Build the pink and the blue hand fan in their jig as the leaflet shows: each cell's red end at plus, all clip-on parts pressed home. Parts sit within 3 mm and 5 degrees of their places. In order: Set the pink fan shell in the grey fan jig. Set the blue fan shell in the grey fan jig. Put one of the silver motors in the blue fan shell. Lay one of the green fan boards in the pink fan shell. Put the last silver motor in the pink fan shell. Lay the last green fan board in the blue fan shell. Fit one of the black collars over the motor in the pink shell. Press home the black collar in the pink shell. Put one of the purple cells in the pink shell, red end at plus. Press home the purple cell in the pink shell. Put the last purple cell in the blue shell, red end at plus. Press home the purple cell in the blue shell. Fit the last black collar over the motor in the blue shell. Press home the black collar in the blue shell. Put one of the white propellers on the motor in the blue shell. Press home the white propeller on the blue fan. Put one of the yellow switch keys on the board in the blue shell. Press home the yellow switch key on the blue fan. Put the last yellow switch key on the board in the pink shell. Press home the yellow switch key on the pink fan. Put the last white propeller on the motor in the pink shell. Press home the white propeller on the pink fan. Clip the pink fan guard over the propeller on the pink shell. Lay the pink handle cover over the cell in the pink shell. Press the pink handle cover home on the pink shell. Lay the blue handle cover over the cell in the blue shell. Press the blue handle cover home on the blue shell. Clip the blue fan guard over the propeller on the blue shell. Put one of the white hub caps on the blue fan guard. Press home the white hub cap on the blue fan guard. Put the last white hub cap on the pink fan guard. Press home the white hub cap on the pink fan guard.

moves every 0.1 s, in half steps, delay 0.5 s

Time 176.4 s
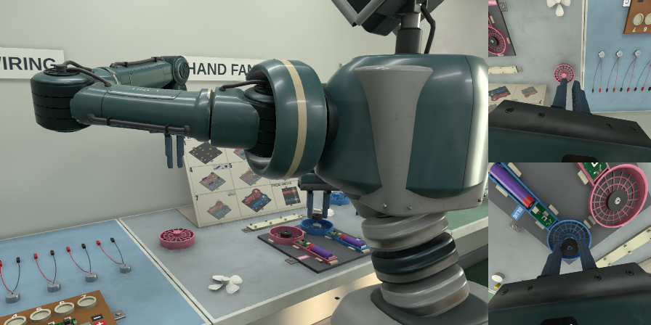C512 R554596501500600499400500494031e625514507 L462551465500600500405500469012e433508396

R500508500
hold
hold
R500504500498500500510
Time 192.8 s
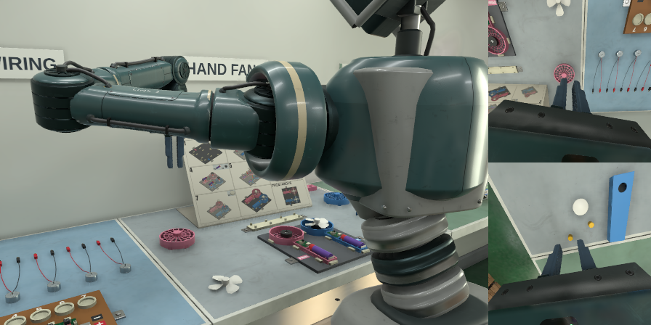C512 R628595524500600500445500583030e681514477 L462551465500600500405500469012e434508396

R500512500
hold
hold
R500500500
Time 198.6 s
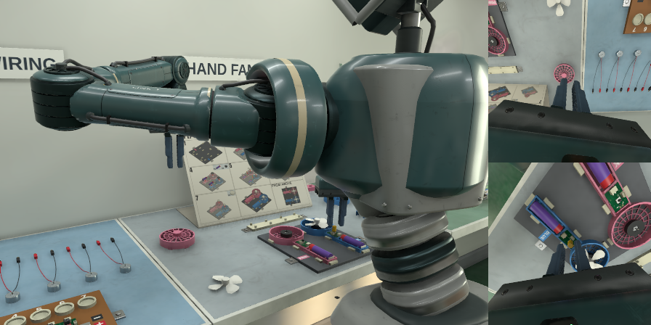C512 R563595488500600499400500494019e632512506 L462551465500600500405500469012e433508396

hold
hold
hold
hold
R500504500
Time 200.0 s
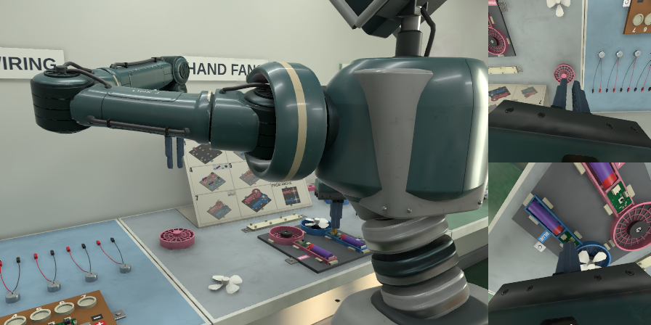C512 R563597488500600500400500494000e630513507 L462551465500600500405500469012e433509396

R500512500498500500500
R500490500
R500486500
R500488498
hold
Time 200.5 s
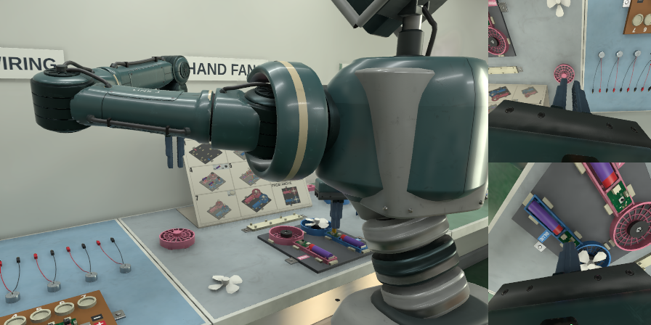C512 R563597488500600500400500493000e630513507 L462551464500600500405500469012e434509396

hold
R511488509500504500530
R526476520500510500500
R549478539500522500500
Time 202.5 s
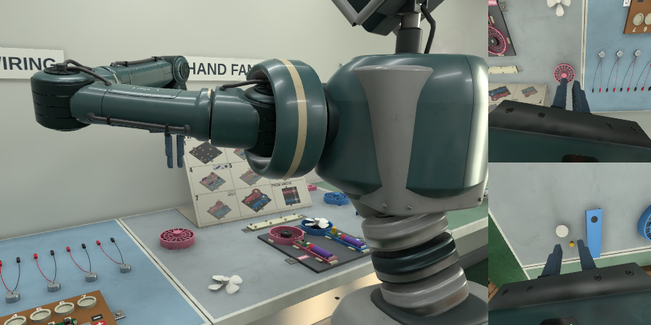C512 R613593529499600500443500582030e671511488 L462551465500600500405500469012e433508396

hold
hold
R498512498
R498524498
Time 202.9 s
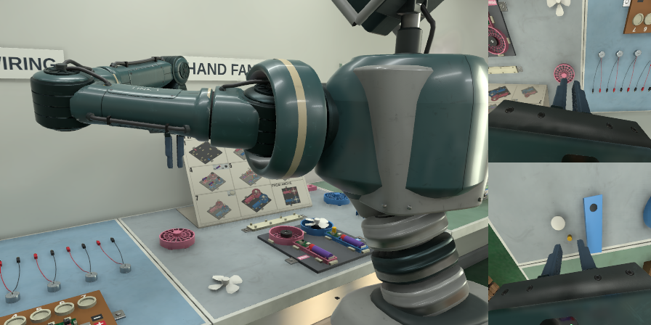C512 R617595532500600499444501583030e671512488 L461551465500600500405500469012e433508396

R500536500
R502540500
R500534500
R500522502
R500512500
hold
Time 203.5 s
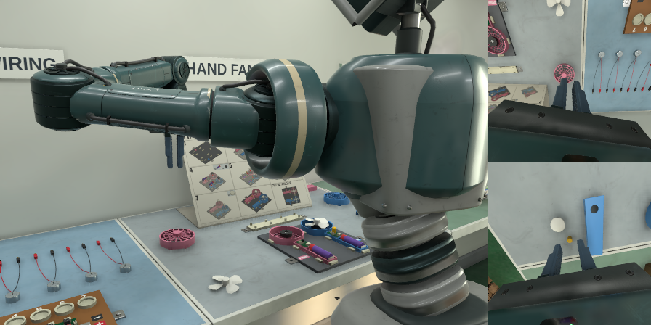C512 R616597532500600499444501583030e670513489 L461551465500600500405500469012e433508396

hold
hold
hold
R500500500500500500478
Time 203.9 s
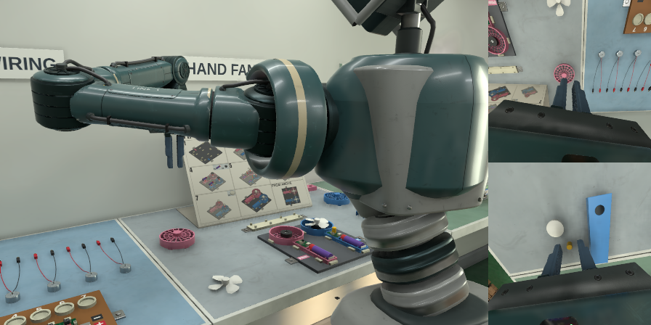C512 R616604532500600499444501583030e669516490 L462551465500600500405500469012e433508396

hold
hold
hold
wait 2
R498490500
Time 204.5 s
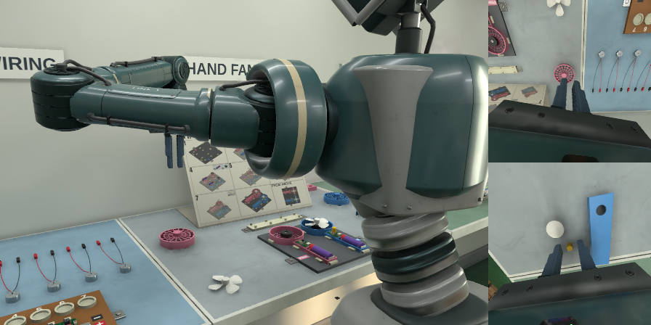C512 R616605532500600499444501583025e669516490 L462551465500600500405500469012e433508396

R496470498500498500500
R483454487500492500500
R460446469500484500500
R438452454500478500500e489478509
R422464444500472500500e473476520
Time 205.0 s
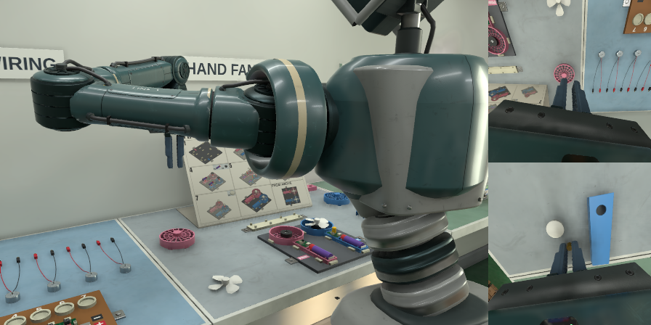C512 R616605532500600499444501583010e669516490 L462551465500600500405500469012e433508396

R415480438500468500500
R413490434500464500500
R413492436500462500500
R413498436498460500500
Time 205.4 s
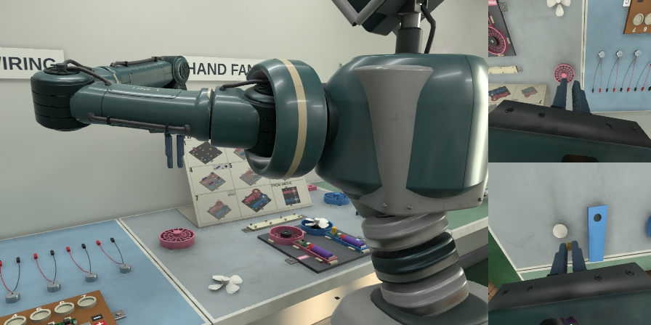C512 R612596528500600499439500579010e670513489 L462551465500600500405500469012e433508396

R411500436498460500500
R413500436500460500500
R413500434500460502500e410494533
R413500436500462502500
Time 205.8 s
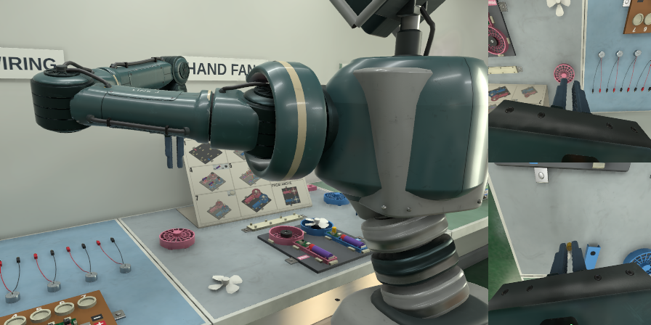C512 R595591515500600500422500563010e663510494 L461551465500600500405500469012e433508396

R413500436500464500500
R411502434498466500500
R413504436498470500500
R419506440500474500500
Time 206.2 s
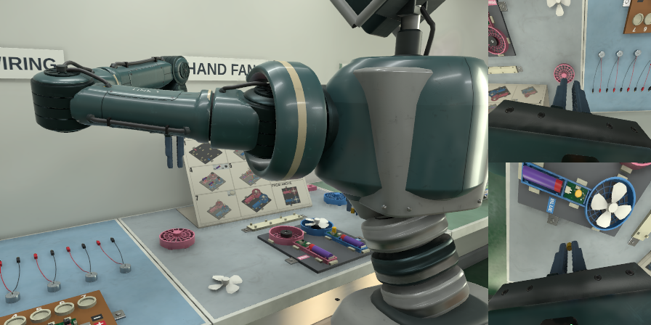C512 R579590503501600499409501541010e647509502 L461551465500600500405500469012e433508396

R428506447500480502500
R445508460500486502500
R464510473
R479512484
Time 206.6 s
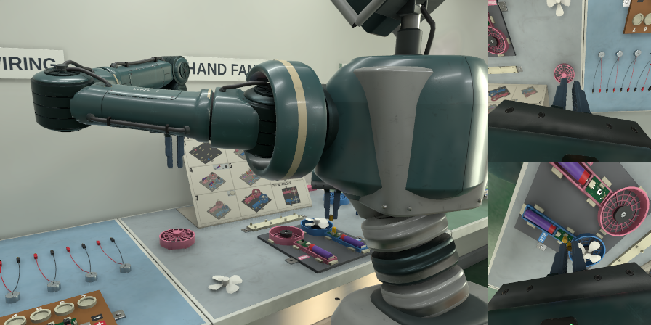C512 R558591486501600500401501510010e625509507 L462551465500600500405500469012e433508396

R487508493
R496504498
hold
hold
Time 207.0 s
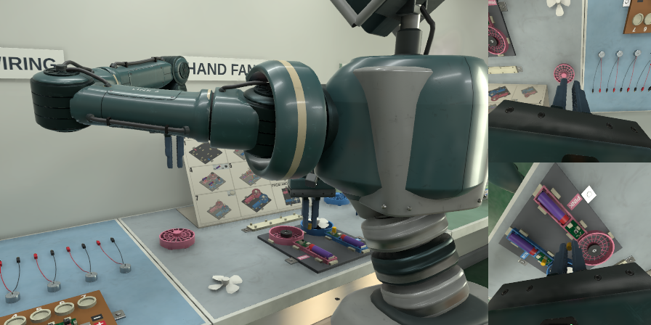C512 R543592475501600500400501495010e607512506 L461551465500600500405500469012e433508396

R500500500
hold
hold
R500508498
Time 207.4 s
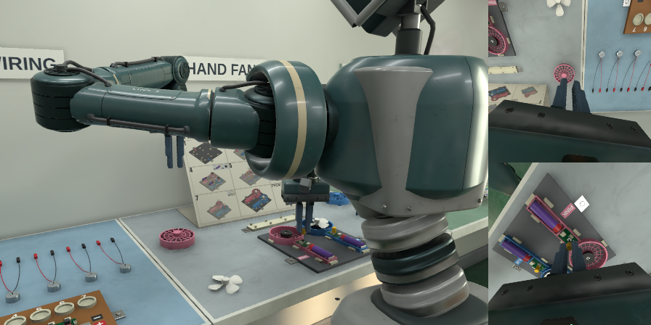C512 R540594472500600500400500494010e603514506 L461551465500600500405500469012e433508396

R500516498
R500518500
R500516500
R500512500
R500508500
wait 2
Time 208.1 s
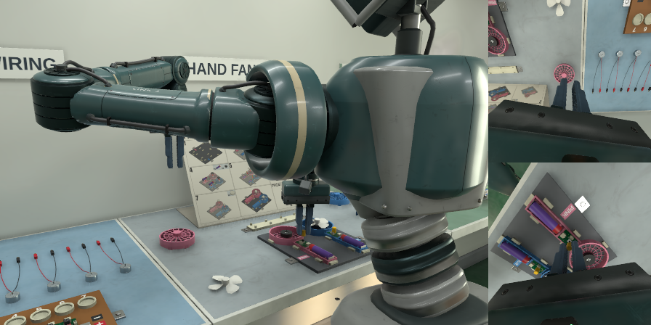C512 R540595472500600500400500494010e603515506 L461551465500600500405500469012e433508396

R500502500500500500509
hold
hold
hold
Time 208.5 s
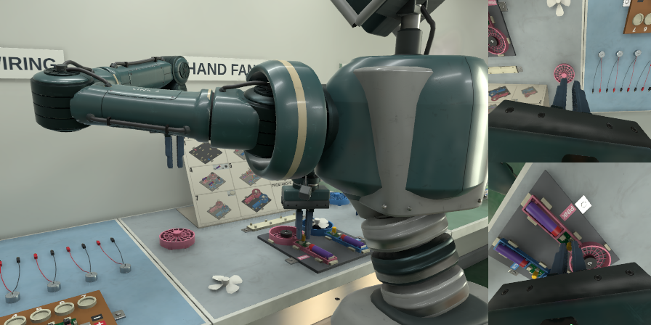C512 R540598472500600500400500494010e602516505 L462551465500600500405500469012e433508396

R500496500
R500488500
R502484500
R504484500
R504488500
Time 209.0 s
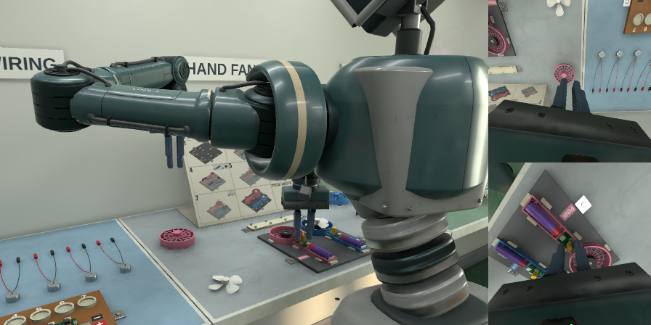C512 R540598472500600500400500494019e602517505 L461551465500600500405500469012e433508396

hold
R500498500
hold
hold
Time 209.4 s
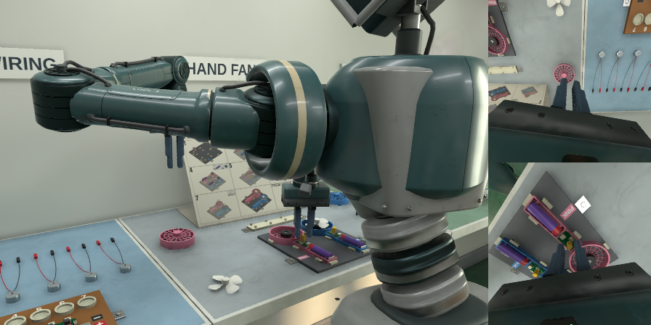C512 R540596472500600500400500494019e603515506 L461551465500600500405500469012e433508396

R500500500498500500481
hold
R500500500500500500500
hold
hold
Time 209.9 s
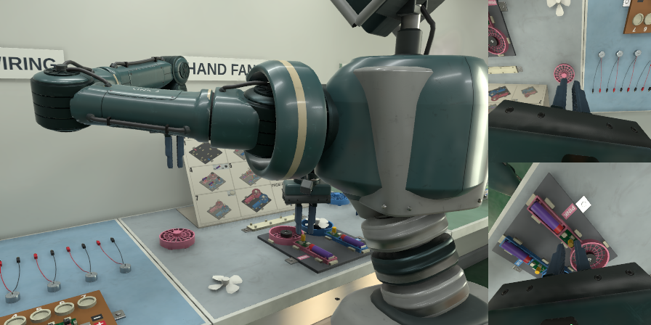C512 R541594472500600500400500494019e603514506 L462551465500600500405500469012e433508396

hold
R500504500
R500508498
R500514498e496502500
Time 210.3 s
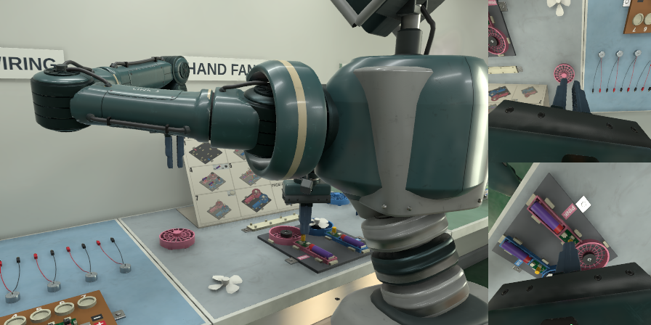C512 R540594472500600499400500494000e604514506 L462551465500600500405500469012e433508396

R500518500e492506499
R500522502e496508498
R502524500
R502528500
R502532500
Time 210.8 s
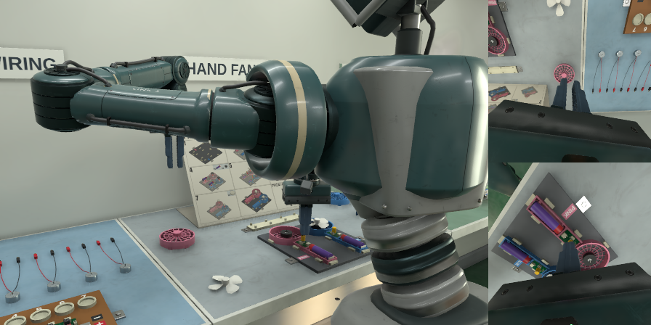C512 R541595472500600499400500494000e603515506 L462551465500600500405500469012e433508396

R502534500 L498502502
hold
hold
R502510500
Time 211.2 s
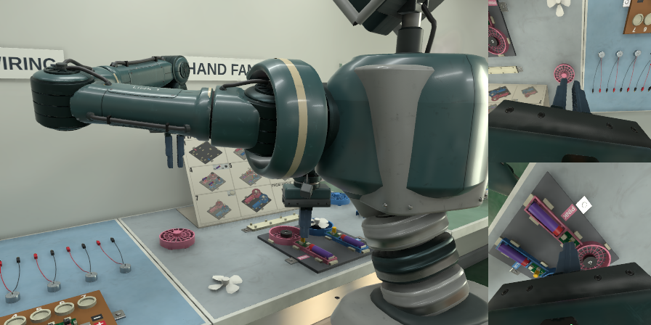C512 R540597472500600500400500494000e603515506 L462551465500600500405500469012e433508396

R502488500
R500484500
R500488500
hold
hold
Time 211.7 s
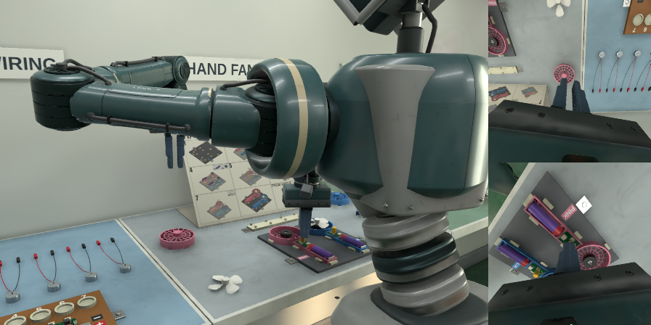C512 R540597472499600500400499494000e603515506 L462551464500600500405500469012e433508396

R500484500
R500468500
R500454500
R500450500
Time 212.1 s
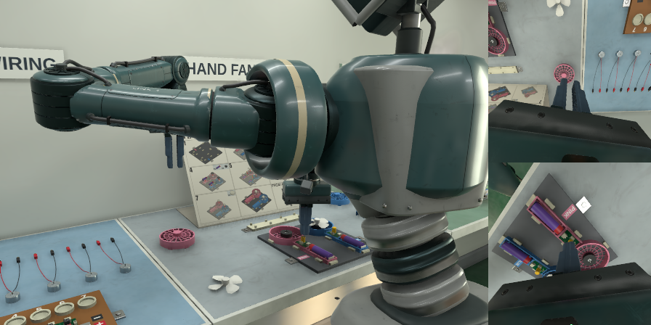C512 R541595472500600499400500494000e603514506 L461551465500600500405500469012e433508396

R500460500
R500474500
hold
hold
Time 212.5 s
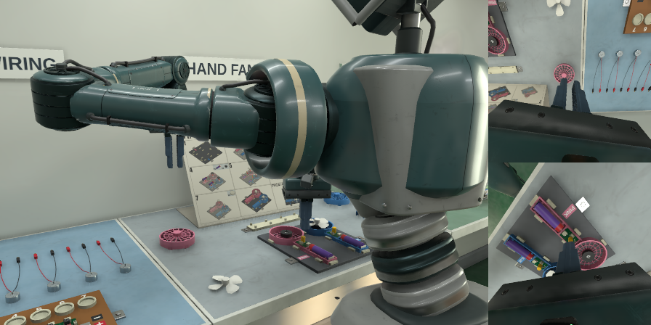C512 R541591472500600499400500494000e604512506 L461551465500600500405500469012e433508396

hold
hold
R500500500 B500500501
B500500507
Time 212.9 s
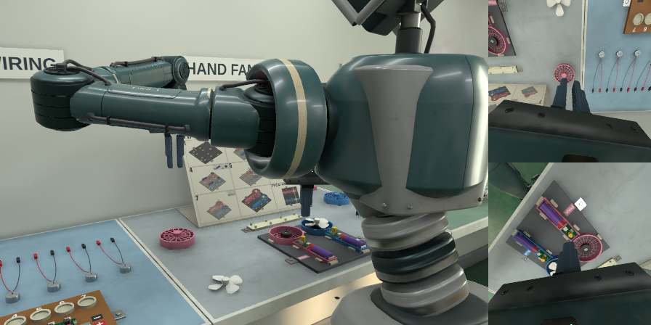C512 R541582472500600499400500494000e605507506 L461551465500600500405500469012e433508396

B500500520
B500500535
B500501548
B499501558
B499500567
B499500572
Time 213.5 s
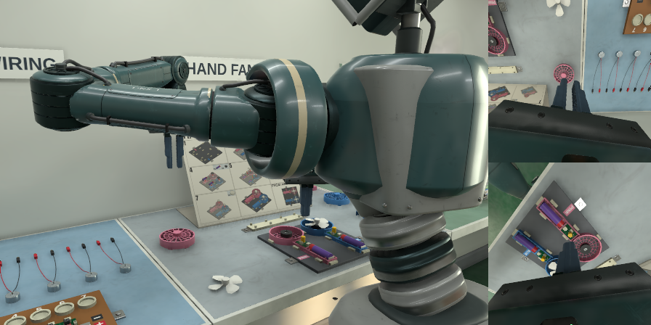C512 R540582472500600499400500493000e604507506 L461551464500600500405500468012e433508395

B500500574
B500500572
B499500568
B499501561
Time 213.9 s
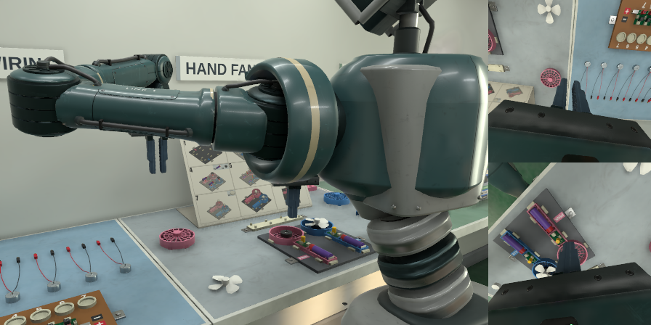C512 R530583467500600499402500480000e590507509 L453551449500600500410500456012e435508377

B499501551
B500500539
B500500525
B500500511
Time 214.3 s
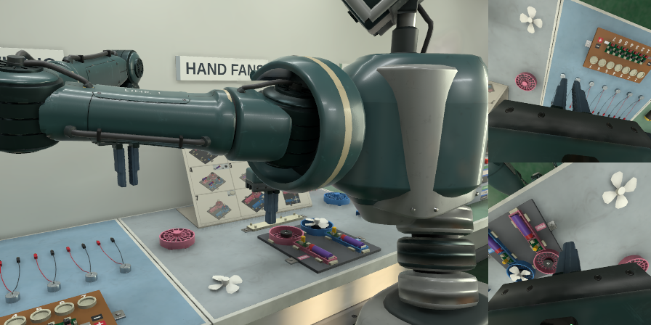C512 R517582457500600500409500459000e566507511 L445551422500600500422500437012e443508348

hold
hold
R491506491500510500532 B500500500
R480512477500522500500
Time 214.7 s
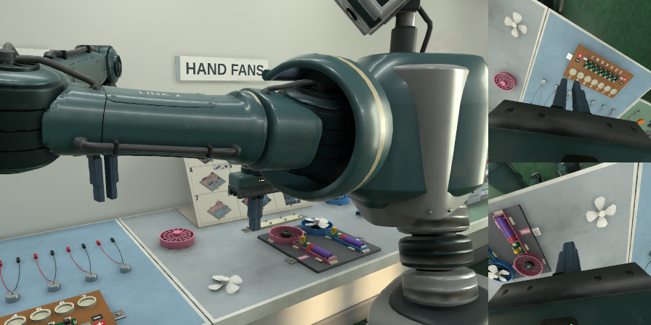C512 R508582447501600500416500445000e548507509 L443551402500600500433500426012e453508328

R474516470500534500500
R472518468500544500500
R474518468500552500500
R474520468500554500500
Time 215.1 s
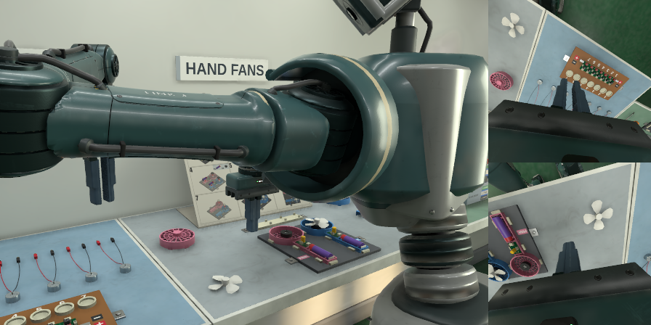C512 R508582446500600500417500444000e546507508 L444551400500600500434500424012e455508326

R474520470500552500500
R474522470498550500500
R476520474498540502500
R480520477500530502500
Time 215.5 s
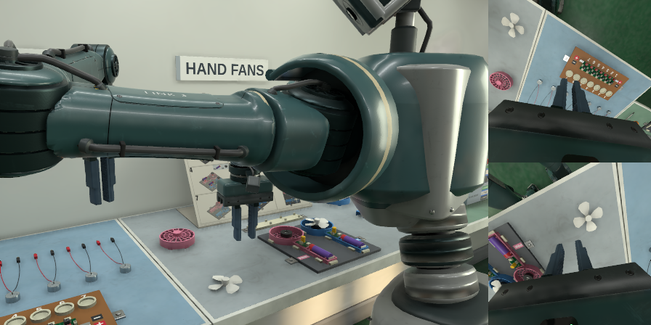C512 R503586441501600500407500464027e540510503 L444551399500600500435500424012e455508326

R487518487500518500500
R493514492500510500500
R498508498
R500504498
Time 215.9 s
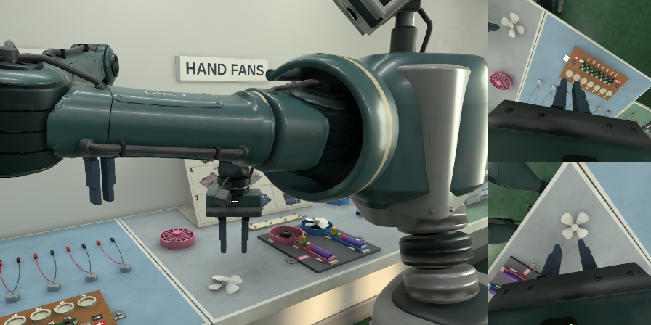C512 R497590434501600500400501503032e534513496 L444551399500600500435500424012e455508326

hold
hold
hold
R500510500500498500500
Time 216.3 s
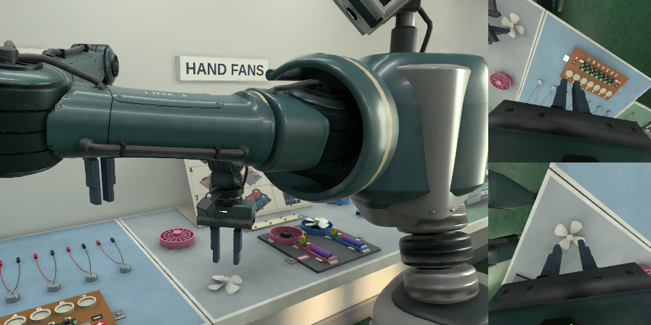C512 R494594431500600499402501518032e532516492 L444551399500600500435500424012e455508326

R498524498500496500500
R498536498
R498540500500498500500
R500534500
R500522500
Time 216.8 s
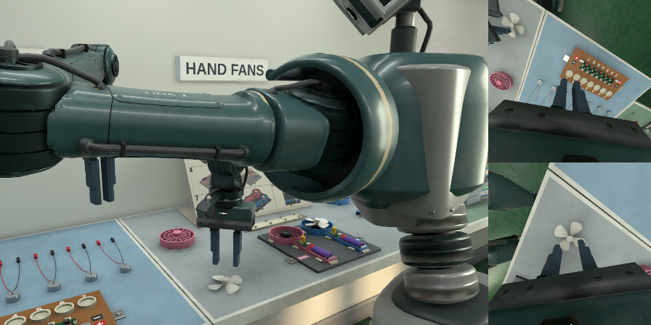C512 R494594430500600500402500519032e531517492 L444551399500600500435500424012e455508326

R500512500
hold
hold
R500500500
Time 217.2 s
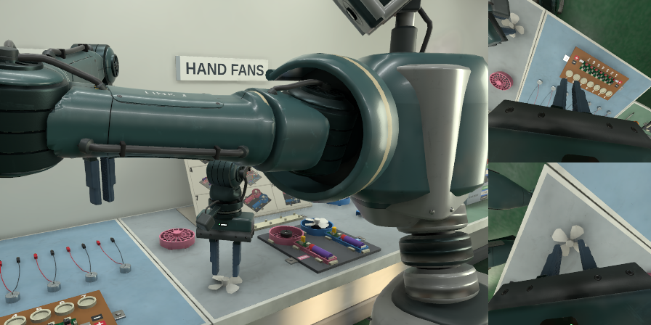C512 R494601430500600500401501517032e531521491 L444551399500600500435500424012e455508326

hold
hold
R500500500500500500479
hold
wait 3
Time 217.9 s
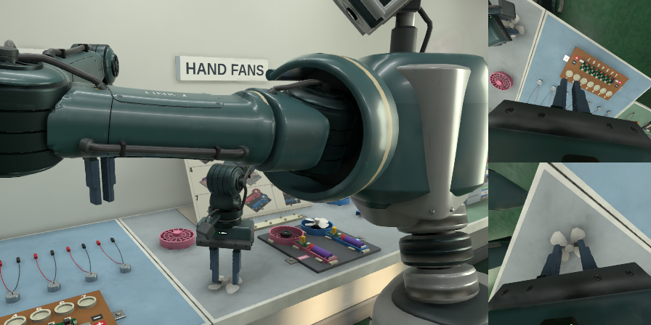C512 R494604430500600499401500517032e531522490 L444551399500600500435500424012e455508326

hold
R500490500
R502470502
R509452513
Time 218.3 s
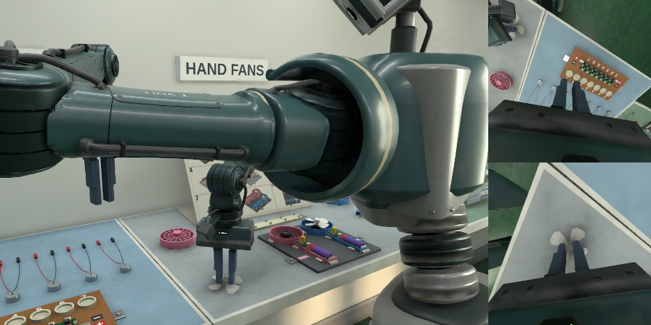C512 R494604430500600499401500517015e531522490 L444551399500600500435500424012e455508326

R522440530
R536440550
R547452569
R554470578500502500500e565466567
R556482582
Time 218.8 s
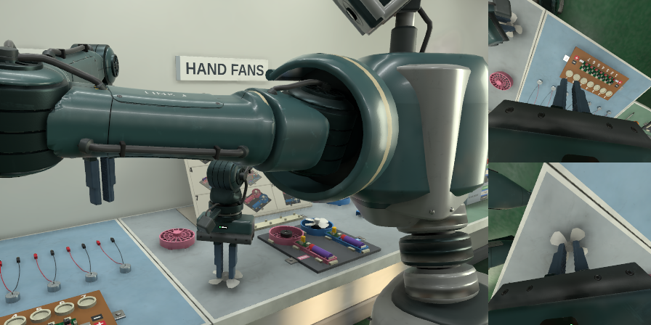C512 R494600430500600500401500517015e531521491 L444551399500600500435500424012e455508326

R558490584500502498500
R560496584 L500498500
R560500584
R558502586502502500500
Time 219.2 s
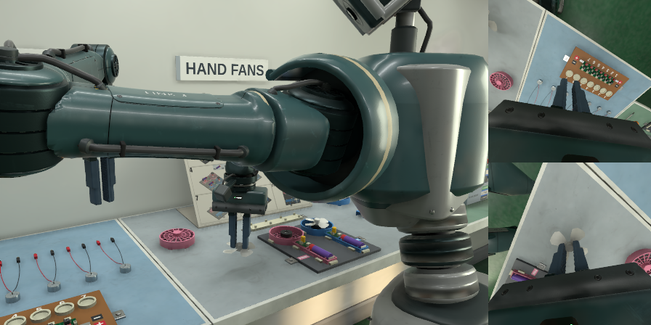C512 R502589442500600499401500517015e539513502 L444551399500600500435500424012e455508326

R556504584e595490537
R554506580
R547508569
R538510553
